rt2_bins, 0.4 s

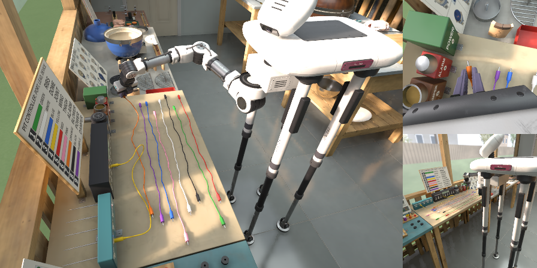R 792 -366 101, 22 -45 -87, -90 -44 0, 11. Base. Camera 766 849 882, -25 -70 -67, -96 29 5

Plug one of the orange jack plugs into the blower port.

0 136 153 131 127 128 179 254 128 128 128
